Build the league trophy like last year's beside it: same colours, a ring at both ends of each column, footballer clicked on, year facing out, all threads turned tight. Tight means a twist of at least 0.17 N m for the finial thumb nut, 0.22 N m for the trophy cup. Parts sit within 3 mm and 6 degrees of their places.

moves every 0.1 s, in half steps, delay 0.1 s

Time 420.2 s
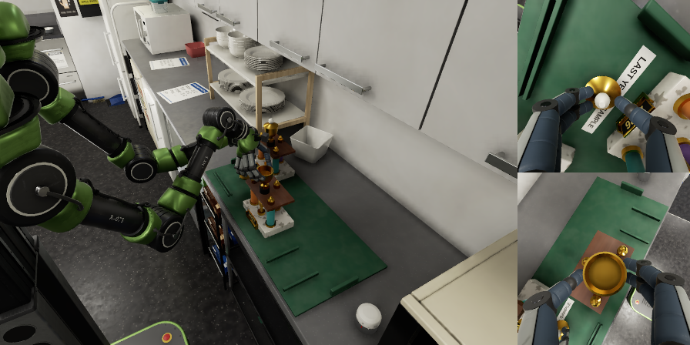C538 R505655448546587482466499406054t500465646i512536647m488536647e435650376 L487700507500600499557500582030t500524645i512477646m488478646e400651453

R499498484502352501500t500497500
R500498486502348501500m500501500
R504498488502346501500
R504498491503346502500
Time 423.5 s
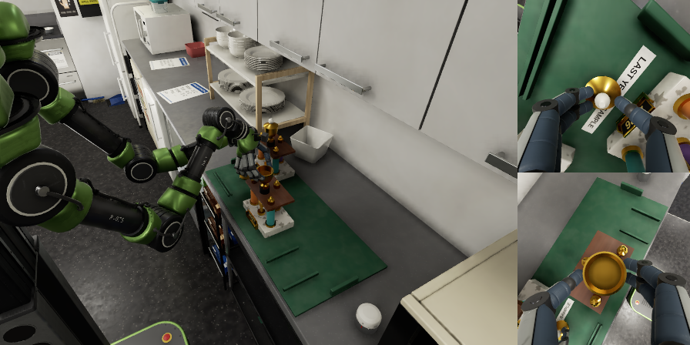C538 R505655448547587482466499406055t500464645i512536647m488536647e435650376 L487700507500600499557500582030t500524645i512477646m488478646e400651453

R498498486502352501500m500502500
R500498486502348501500
R504498488503346502500t500499500
R504496491503346502500
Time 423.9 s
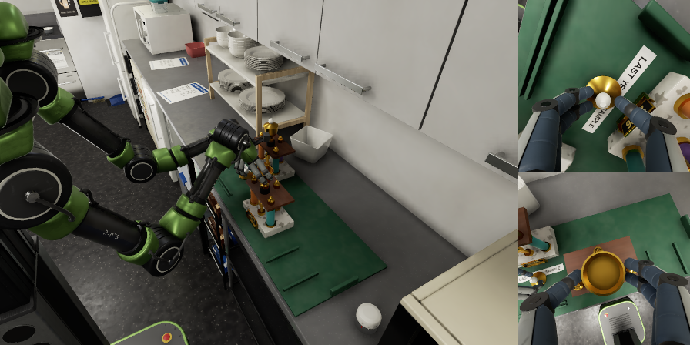C538 R505655447541587527557498418058t500462645i512537647m488537647e440653365 L487700507500600500557500582030t500524645i512477646m488478646e400651453

R505496493503354502500
R502494494503394502500
R499496494503440502500
R498496496
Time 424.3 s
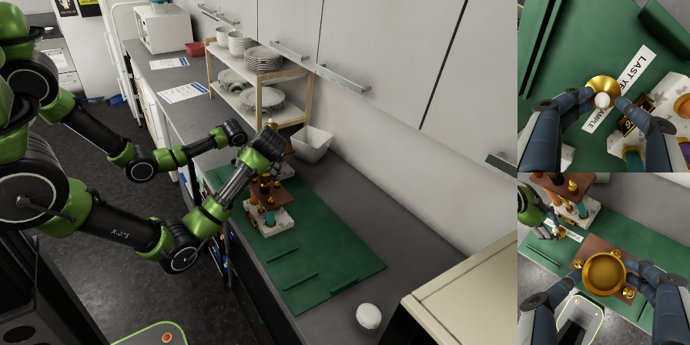C538 R505655447520587546592500460059t500462645i512537647m488538647e451648366 L488701507500600500557500582030t500524645i512477646m488478646e400651453

hold
hold
hold
hold
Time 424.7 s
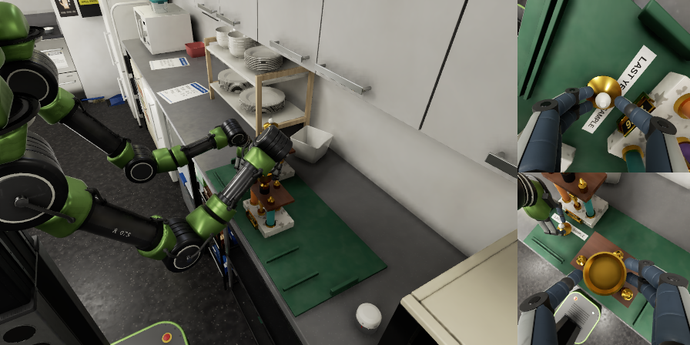C538 R505655446519587547593500463059t500462645i512537647m488538647e452648366 L487700507500600500557500582030t500524645i512477646m488478646e400651453

R498500499500502500500t500504500i500496500m500496500
R498500499500512500500t500505500i500495500m500495500
R494500501498554499500t500505500i500495500m500495500
R493500503498598499500t500499500i500495500m500499500
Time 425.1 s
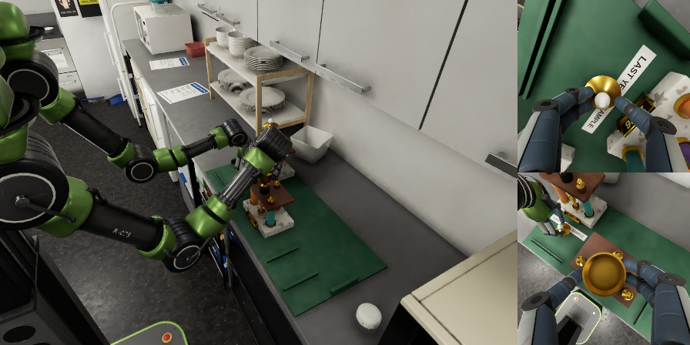C538 R506655447523587544589500455053t500464646i512534647m488535647e450649366 L488700507500600500557500582030t500524645i512477646m488478646e400651453

R489498505498632499500i500499500
R491498506501646498500t500504500i500498500m500497500
R493496507502652497500t500509499i500496499m500494499
R496496509502652497500t500511498i500493498m500492498
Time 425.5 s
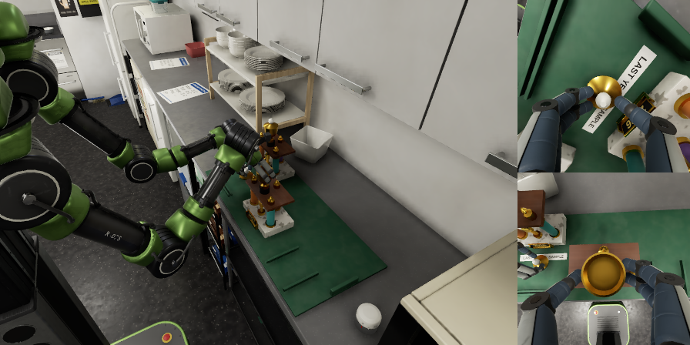C538 R505655447547588513531498405052t500464646i512533647m488534647e438653367 L487700507500600500557500582030t500524645i512477646m488478646e400651453

R498496510502652497500
R500494510503644495500i500493499m500493499
R500494507502604494500i500492499
R498494503502558494500
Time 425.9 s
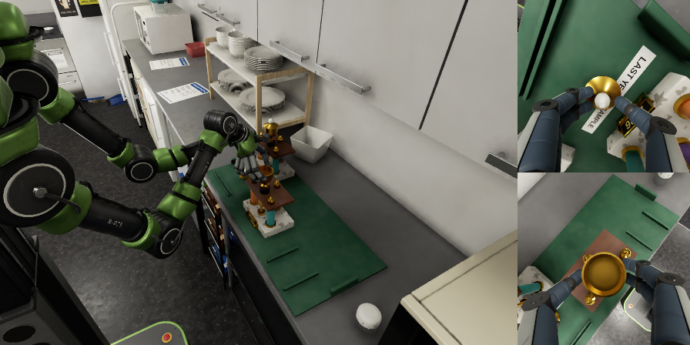C538 R505656448543587476453499412051t500466645i512534647m488534647e436648379 L487700507500600500557500582030t500524645i512477646m488478646e400651453

hold
hold
hold
R498494499
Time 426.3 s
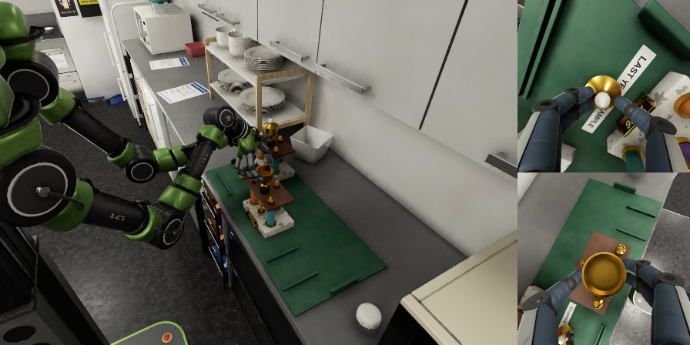C538 R505655448542586472445499417051t500466645i512533647m488534647e436647381 L487700507500600500557500582030t500524645i512477646m488478646e400651453

Rt500504499i500496499m500496499
R498494499500498500500t500500499i500499500m500499500
R497496498500470500500t500498500i500501500m500501500
R496498492500424500500t500497500i500503500m500503500
R496500488500382500500
R497500483502358501500
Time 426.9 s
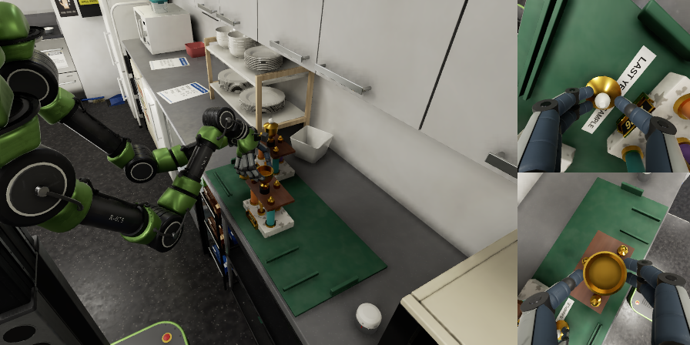C538 R505655448547587482466499406056t500463645i512537647m488537647e435651374 L487700507500600499557500582030t500524645i512477646m488478646e400651453

R499498484502350501500i500501500
R502498487502348501500
R502498490502346501500t500499500
R506498492503344502500
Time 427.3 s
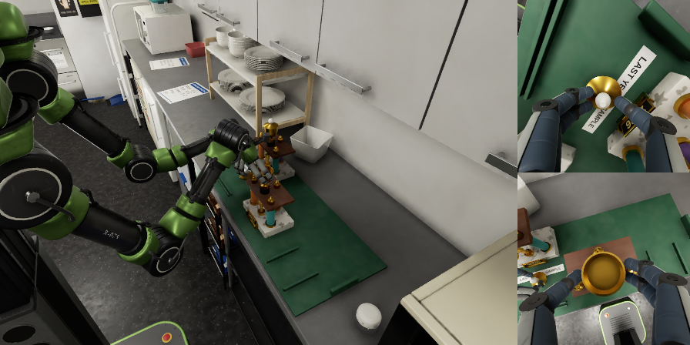C538 R505655447544587522547498412058t500462645i512537647m488538647e441653365 L487700507500600500557500582030t500524645i512477646m488478646e400651453

R503496492503370502500
R502494494503418502500
hold
hold
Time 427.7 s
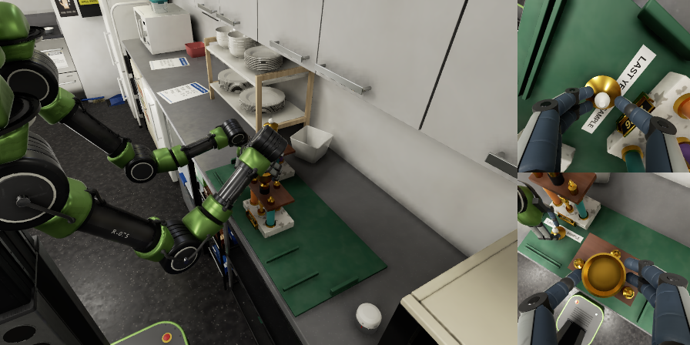C538 R506655447521587546591499460059t500462645i512537647m488538647e451648366 L488701507500600500557500582030t500524645i512477646m488478646e400651453

hold
hold
hold
hold
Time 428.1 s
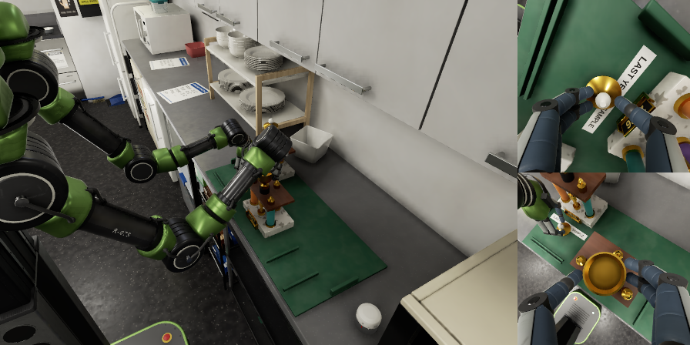C538 R505655446519587546592500462059t500462645i512537647m488538647e452648366 L487700507500600500557500582030t500524645i512477646m488478646e400651453

Rt500505501i500495500m500495500
R497498498500510500500
R494498501500552500500i500495500m500495500
R491500503500598500500t500499500i500499500m500495500
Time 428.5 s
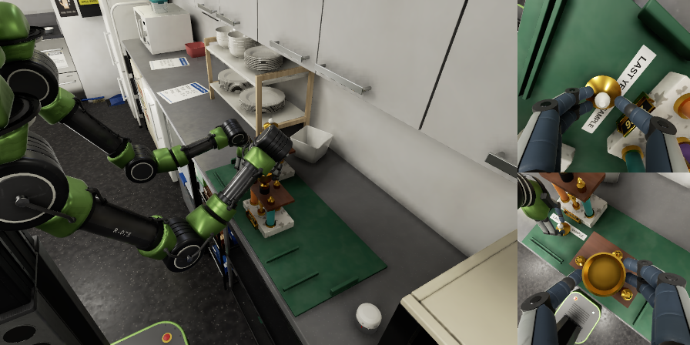C538 R506655447521587545591500459053t500464646i512534647m488535647e450649366 L487700507500600500557500582030t500524645i512477646m488478646e400651453

R489500505500632500500t500504499i500498499m500498500
R491498506501646498500t500508498i500495499m500496499
R494498508502652497500t500511498i500493499m500494499
R498496510502652497500
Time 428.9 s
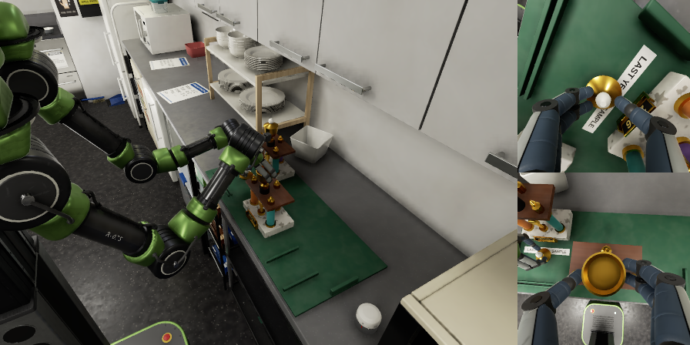C538 R505656447546588514531499405052t500465645i512534647m488533647e438653367 L487700507500600500557500583030t500524645i512477646m488478646e400651453

R499496509502652497500i500493499m500494499
R501496508501644496500
R501494506502604494500
R500494503502558494500i500492499
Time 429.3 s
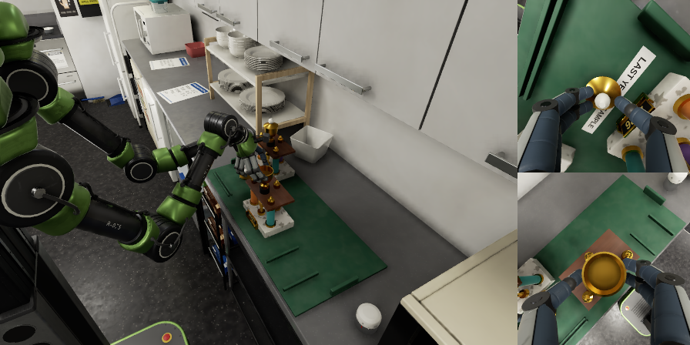C538 R505656448544587478459498409051t500466645i512534647m488534647e436648379 L487700507500600500557500582030t500524645i512477646m488478646e400651453

hold
hold
hold
hold
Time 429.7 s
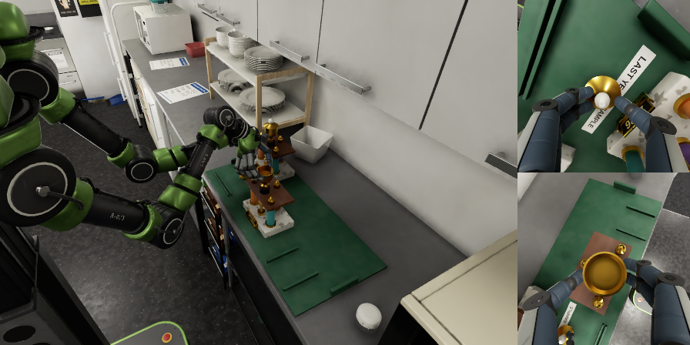C538 R505655448542586472445500417051t500466645i512534647m488534647e436647381 L487700507500600500557500582030t500524645i512477646m488478646e400651453

hold
hold
R496492495
hold
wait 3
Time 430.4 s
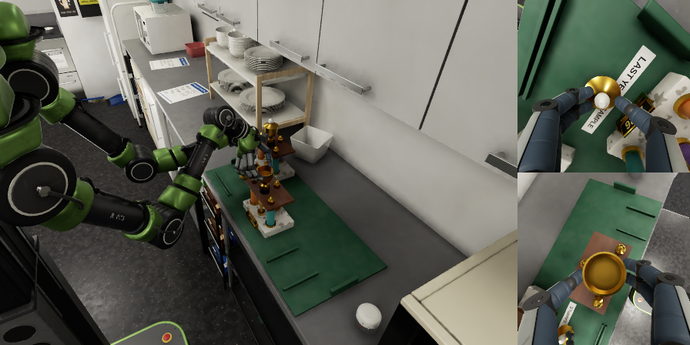C538 R505655448542586472445500417051t500466645i512534647m488534647e436647381 L487700507500600499557500582030t500524645i512477646m488478646e400651453

R498492496500498500500t500505499i500495499m500496499
R496494495500488500500t500501500i500499500m500499500
R496494492500448500500t500499500i500502500m500502500
R495498489499402502500t500497500i500503500m500503500
R495498487500368503500i500503500m500503500
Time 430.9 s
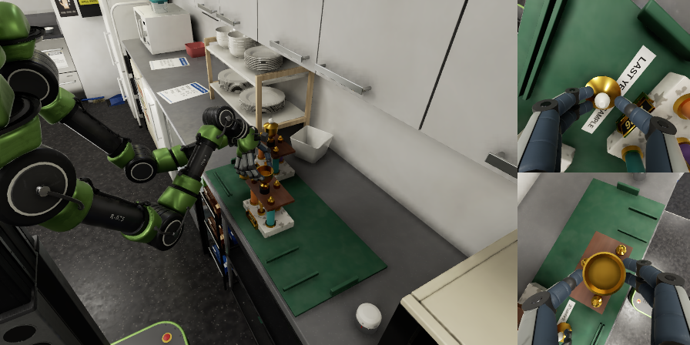C538 R505655448547587482466499406055t500464646i512536647m488536647e435650376 L487700507500600499557500582030t500524645i512477646m488478646e400651453

R498500486502354501500t500498500
R500498486503348500500
R502498490503346502500
R504498491503346502500
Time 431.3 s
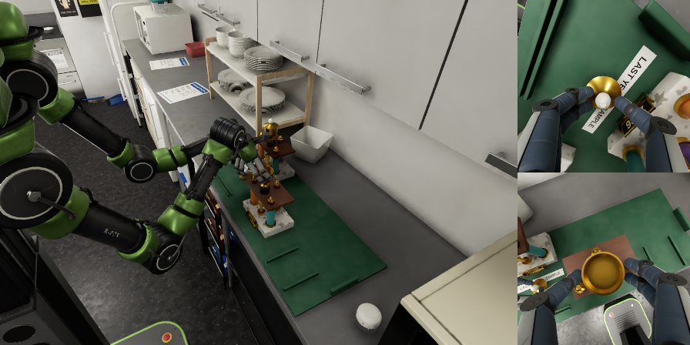C538 R505655447544587522548498412059t500462646i512538647m488537647e440653365 L487700507500600500557500582030t500524645i512477646m488478646e400651453

R503498492503354502500
R502496494503394502500
R499496494
hold
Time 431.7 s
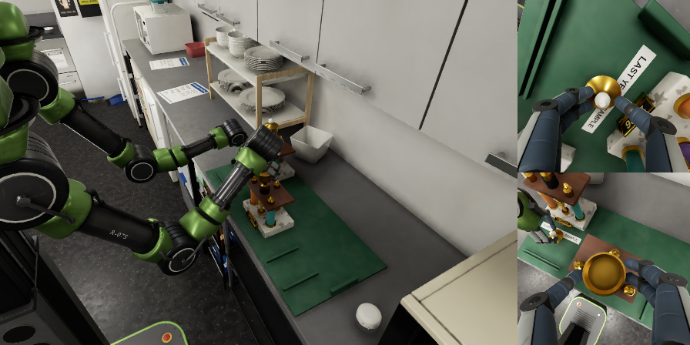C538 R505655447520586546592500460059t500462646i512538647m488537647e451648366 L488701507500600500557500582030t500524645i512477646m488478646e400651453

R496498495499494502500
hold
hold
R498500499
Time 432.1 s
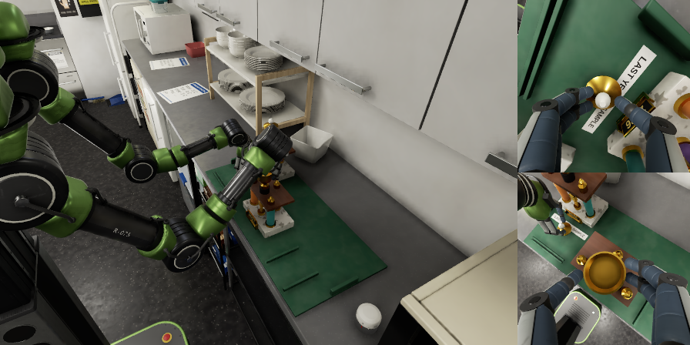C538 R505654446519587546593500463059t500462646i512538647m488537647e452648366 L487700507500600500557500582030t500524645i512477646m488478646e400651453

hold
R498500499
R497502500
R497502500
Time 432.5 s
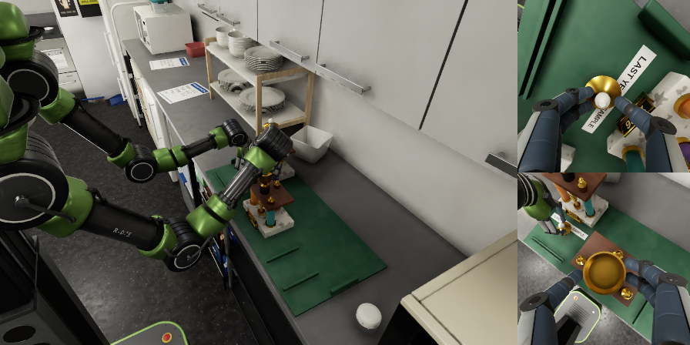C538 R505655446518587546593500462059t500462646i512538647m488537647e452648366 L487700507500600500557500582030t500524645i512477646m488478646e400651453

hold
hold
hold
R500498497500502500500t500505500i500495499m500495500
R500498497500512500500
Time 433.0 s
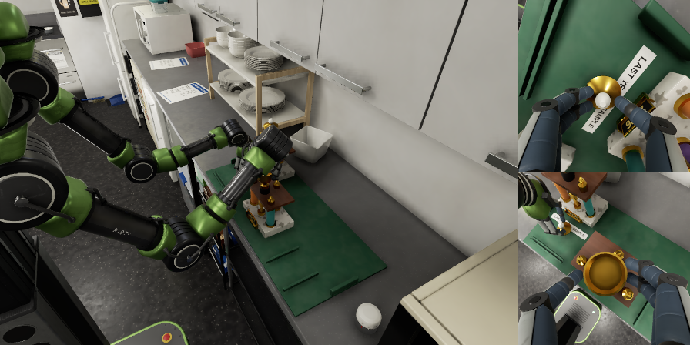C538 R505655447518587546593500462059t500462646i512538647m488537647e452648366 L487700507500600500557500582030t500524645i512477646m488478646e400651453

R496500499500554500500t500505500i500495500m500495500
R492500501500598497500t500500499i500499500m500501500
R489500505500632497500t500504500i500499500m500498500
R491498506501646498500t500508499i500496499m500495499
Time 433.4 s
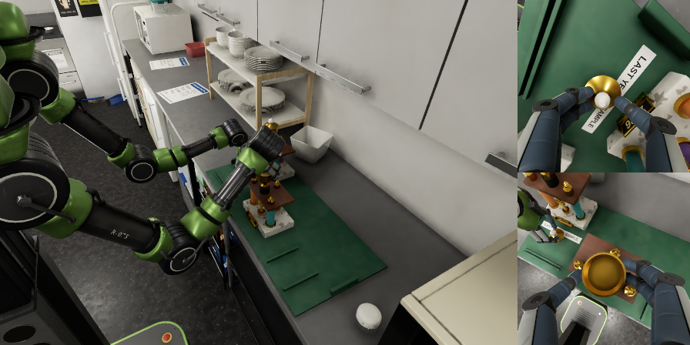C538 R505656447533587536575499434054t500464645i512534647m488535647e443652365 L487700507500600500557500582030t500524645i512477646m488478646e400651453

R494496508504652498500t500510499i500494499m500492499
R496496509502652497500t500509498i500493499
R499496509502652497500t500510498i500493499m500493499
R500494510501644496500
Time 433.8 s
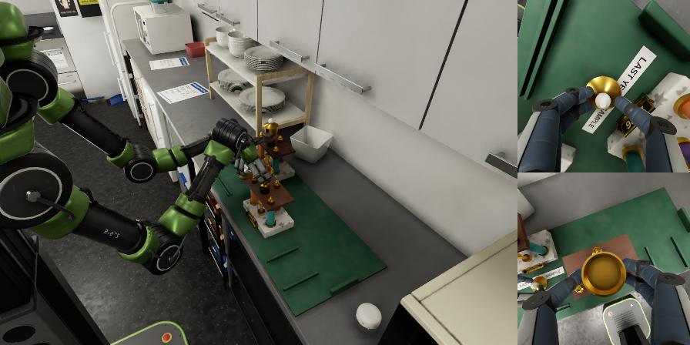C538 R505656447548587493488498401051t500465645i512534647m488534647e436652372 L487700507500600500557500582030t500524645i512477646m488478646e400651453

R501494506502604494500
R499494502502558494500
hold
hold
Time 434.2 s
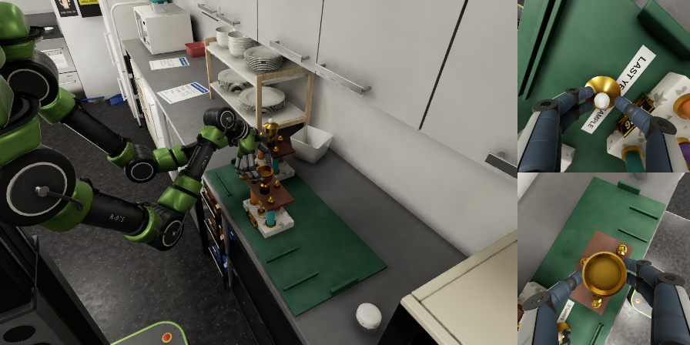C538 R505656448542587472445499416051t500466645i512534647m488534647e436647381 L487701507500600499557500582030t500524645i512477646m488478646e400651453

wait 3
R497494498
R495492497
R496490495
hold
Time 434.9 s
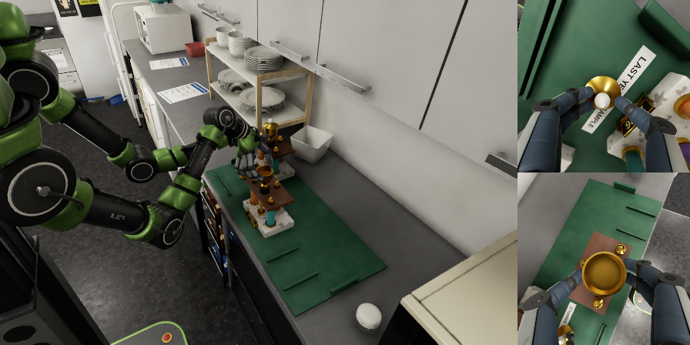C538 R505655448542586472445500417051t500466645i512534647m488534647e436647381 L487701507500600499557500582030t500524645i512477646m488478646e400651453

hold
R495492497500500500500
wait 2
R497492498500498500500t500506499i500495499m500495499
R496492495500488500500t500501500i500499500m500499500
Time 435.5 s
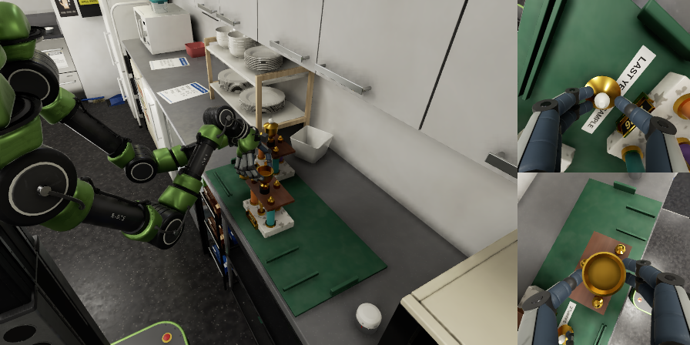C538 R505655448541587472445499417051t500466645i512534647m488534647e436647381 L487700507500600499557500582030t500524645i512477646m488478646e400651453

R496494492500448500500t500499500i500501500m500501500
R494496488500402500500t500498500i500503500m500503500
R495500487502368501500t500497500i500503500m500503500
R498500486502354501500t500498500
